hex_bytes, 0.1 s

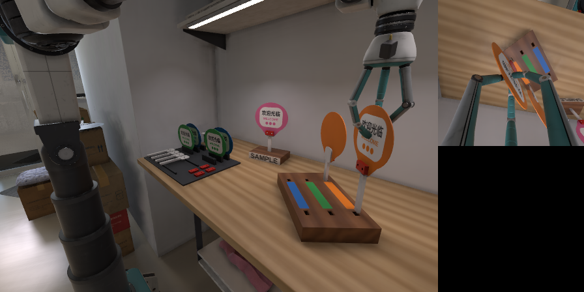R 346 130 446, 0 100 0, -36 0 93, 0, tips 0 -3 198, 6 4 198, -4 3 199. Base. Camera 1209, -1 31 95, 100 4 0

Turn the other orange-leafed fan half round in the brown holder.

8037FA8057F8800A07DE8800800800800800800800800800800800800
